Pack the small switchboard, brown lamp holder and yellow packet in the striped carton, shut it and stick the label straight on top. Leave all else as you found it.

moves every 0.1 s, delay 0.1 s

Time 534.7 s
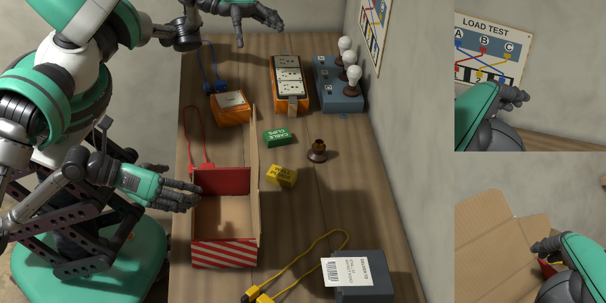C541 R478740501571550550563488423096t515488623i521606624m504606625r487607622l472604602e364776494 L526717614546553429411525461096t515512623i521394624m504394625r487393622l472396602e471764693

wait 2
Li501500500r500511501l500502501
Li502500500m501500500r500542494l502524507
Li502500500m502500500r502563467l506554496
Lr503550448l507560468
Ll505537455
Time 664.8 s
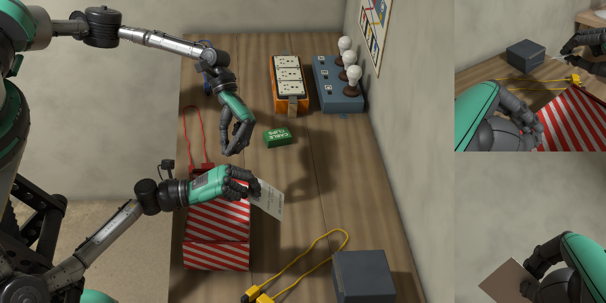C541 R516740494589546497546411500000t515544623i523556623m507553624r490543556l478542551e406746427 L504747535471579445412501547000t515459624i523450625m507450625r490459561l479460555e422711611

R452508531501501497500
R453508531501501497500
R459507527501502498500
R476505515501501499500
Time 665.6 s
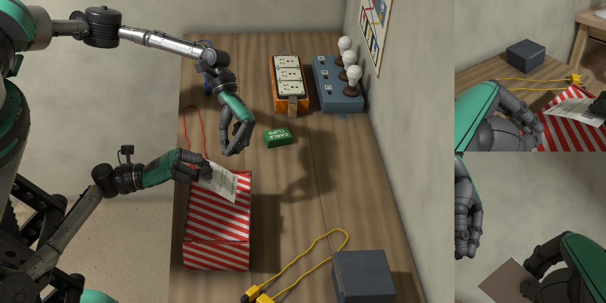C541 R493745510590542496542409498000t515544623i523556623m507553624r490543556l478542551e395754436 L505747535471579445412500547000t515459624i523450625m507450625r490459561l479460555e422711611

hold
hold
hold
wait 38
Rt500513495m498488493
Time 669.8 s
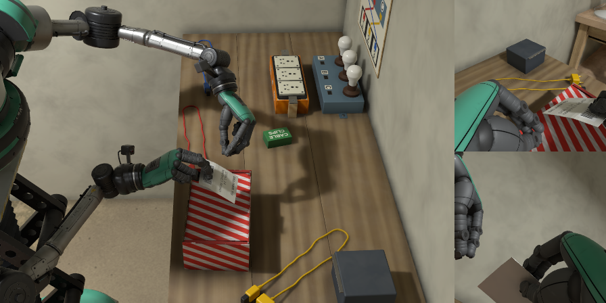C541 R493745510590542496542409498000t515544623i523556623m507553624r490543556l478542551e395754436 L504747535471579445412501547000t515459624i523450625m507450625r490459561l479460555e422711611

hold
hold
hold
hold
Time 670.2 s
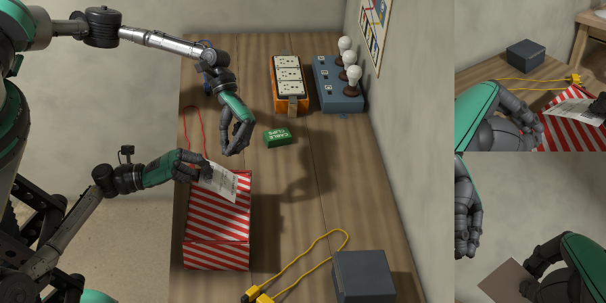C541 R493745510590542496542409498000t516544623i524556623m509553624r490543556l478542551e395754436 L504747535471579445412501547000t515459624i523450625m507450625r490459561l479460555e422711611

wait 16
Rm496487492
hold
hold
hold
hold
hold
hold
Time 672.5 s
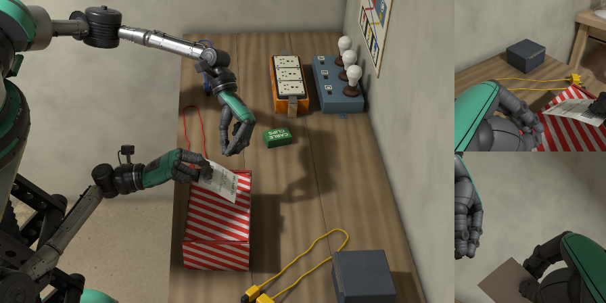C541 R493745510590542496542409498000t516544623i524556623m509552624r490543556l478542551e395754436 L504747535471579445412501547000t515459624i523450625m507450625r490459561l479460555e422711611

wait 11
R499507498495498500500 L498502498
R500514498490495500500 L497503497
R501516498489494500500 L497504496
R501516497490495501500 L497504495501500500500
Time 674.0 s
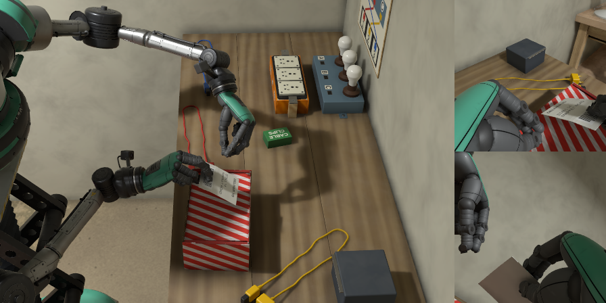C541 R493747510591542496542410506000t516544623i524556623m509552624r490543556l478542551e395753434 L504747534471579445412501547000t515459624i523450625m507450625r490459561l479460555e422711611

R500516498494496501500 L498506490
R499516499498498500500 L499507483
R497515499 L499510476
R495514499 L499513472
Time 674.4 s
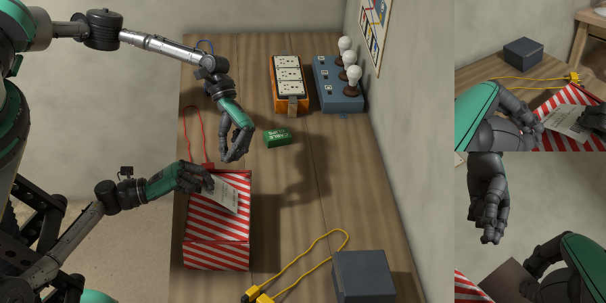C541 R493754510590542496542411517000t516544623i524556623m509552624r490543556l478542551e395752431 L504750530471579446412500547000t515459624i523450625m507450625r490459561l479460555e423712610

R495513498 L498514469
R497512498 L497514468
R498511499 L497517469
R498509500 L497519474
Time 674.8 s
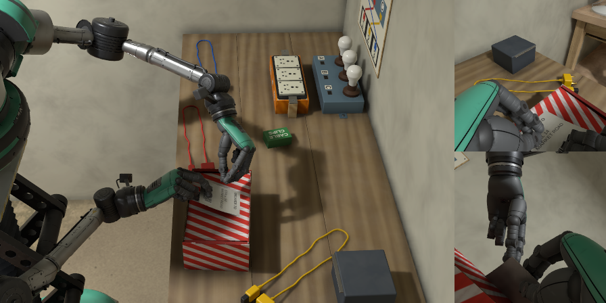C541 R492760510590542496542411517000t516544623i524556623m509552624r490543556l478542551e394752431 L504755518471579446412500547000t515459624i523450625m507450625r490459561l479460555e427715603

R498506499 L497517484
L498514494e501504495
Rt500514494i499495498 L498513499e500503497
Rt500511496i499496499m497490494 L499511500
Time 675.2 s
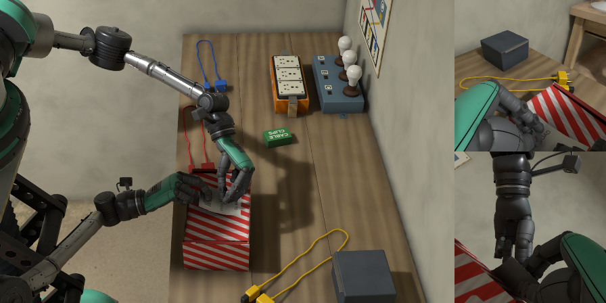C541 R492762510590542496542411517000t516544623i524556623m509552624r490543556l478542551e394753431 L503763511471579446412500547000t515459624i523450625m507450625r490459561l479460555e428718598

Rt500504499i500499500m499497499 L498509500
R499499499t500499500i500501500m500501500 Lt501492497i499504498m499502499r500500499
R500498499t500499500 L498508501t501488496i499506498m499504499r500499498l500500498
R500497499t500498500i500502500m501502500 Lr500500497
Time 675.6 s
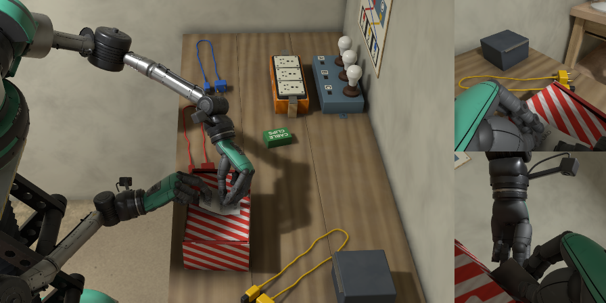C541 R492762510591542496542411517000t516542624i524556624m509553625r490543556l478542551e394752431 L503764511472579445412501547000t515459624i523450625m506451624r490459561l479460555e428719598

R499497499t499498500i500503500m501503500 Lt501489496r500499497l500499498
R499497499t499493500i500507501m501507500r500499501l500499501e506500503 Lt501490496i498505498m500503499r500499497l500499498
R499498499t498486499i501512501m500512500r500499502 Lt501491496i498504498l500499498
R498498499t498485499i500510501m499510501r500498506l501498505 Lt501490496i498505498
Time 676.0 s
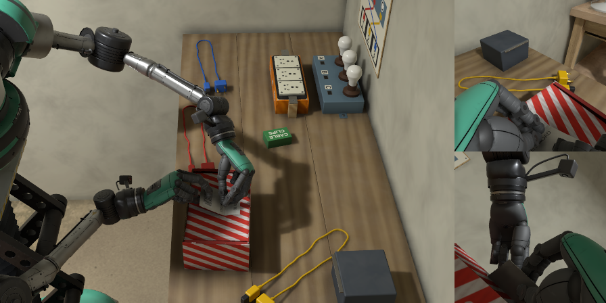C541 R492760510590542496542411517006t517537625i524560624m509557624r490543556l478542551e395752431 L504764510472579445412501547000t515458624i524451625m506452624r490458558l478459553e428719598

R494499499t497488499i500505501r500499504l501499503 Lt501489496r499499499
R489499499t497493499i499500501m498502501r500499506l501498504
R486499500i500498500m498501500r500499505l501499504 Lt500496499i500501499m500499501l500500499
R483500500t497500499i500497500 Lr500500501l501500501
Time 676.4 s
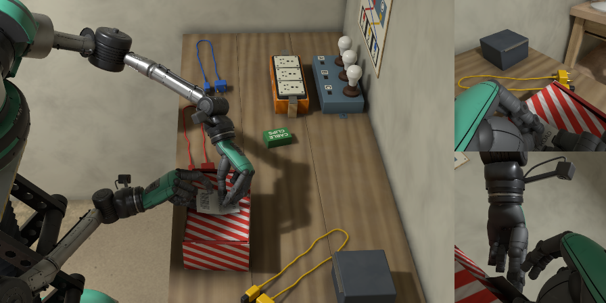C541 R491760510591542496542411517032t516521624i524570625m508567625r490541562l478539555e394752430 L503764510471579445412501547000t516459624i523451625m506454622r490457556l478458551e428719598

R474501500t498501500i500498500l500501503 Lt500496499m500497503r500501502l501501502
R468502500t498502500r500500501 Lm500496503r500501503l501501503
R480502500t501504501l500500501
R494502499 Lt500496498r500501502
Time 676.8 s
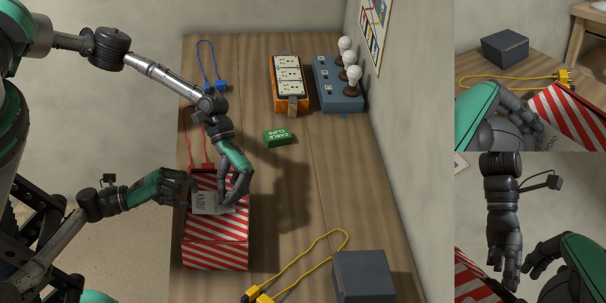C541 R481759510591542497542411517030t513522624i524567625m507567625r490540566l478539560e389753428 L503764511472579445412501547000t516459624i524450625m506454622r490458558l479459553e428719598

Rt502503501 Lm500497502
hold
hold
Lt500497499
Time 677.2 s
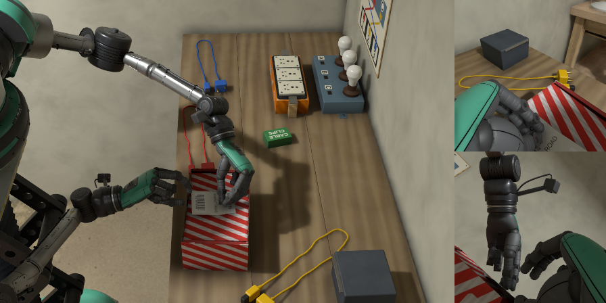C541 R479759510591542496542411517026t515526625i524567625m507567625r490540566l478539560e388753428 L503764511471579445412501547000t516459624i524450625m506454622r490459560l479460554e428719598

R501501499 Lm500496503
Ll500500501
R501502499
hold
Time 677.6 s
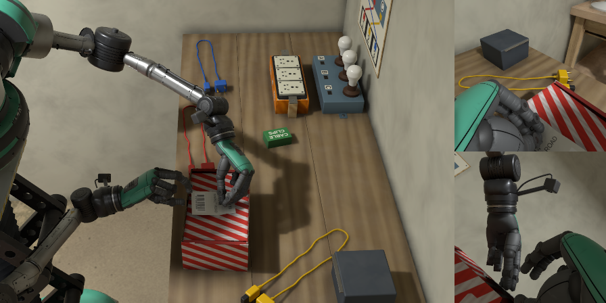C541 R479759510591542496542411517026t515526625i524567625m507567625r490540566l478539560e388753428 L503764511472579445412501547000t516460624i524450625m505454622r490459560l479460554e428719598

hold
hold
R493507490505503502500 L499504501
R486513480509506504500 L499501501
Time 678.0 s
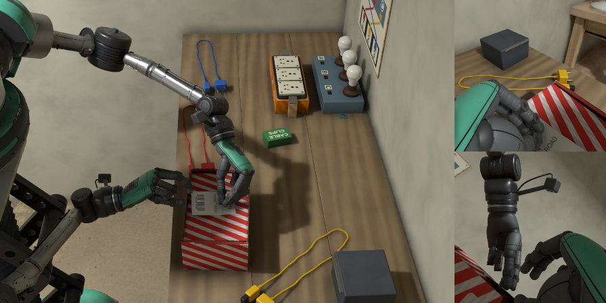C541 R479760510591542496542411517026t515526625i524567625m507567625r490540566l478539560e388753428 L503764511472579445412501547000t516460624i524450625m505454622r490459560l478460555e428719598

R483516475511507505500 L499498500
R484516477511507506500 L499496500
R491520485507505507500 L502496500
R499524494503502508500 L505498500
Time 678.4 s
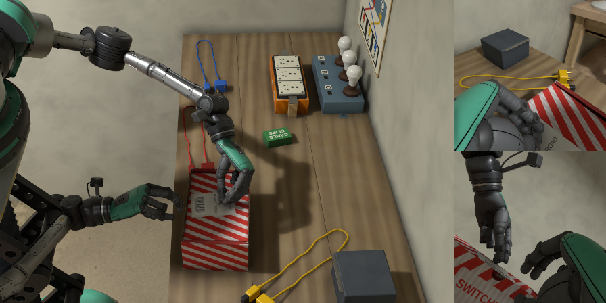C541 R473766502587549495549413500026t515526625i524567625m507567625r490540566l478539560e381753425 L503763511471579446412500547000t516459624i524450625m505451624r490459560l478460555e428718598

R507519498501500506500 L503505499
R511511499500500504500e511501507 L500510499
R507505499 L498509499t501497499
R503502499 L495508499m500500501
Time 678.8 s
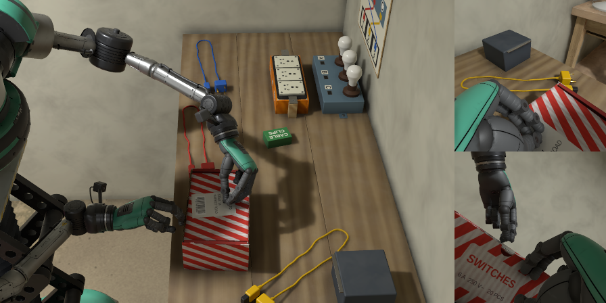C541 R474773500582556496556417496025t515526625i524566625m507567625r490540566l478539560e381753426 L505764511471579446412500547000t516459624i524450625m506451624r490459561l478460555e429719597

Ri500503501m500502501 L488508500m500500501
L480508500
L476508500
Rm500502501 L475508500
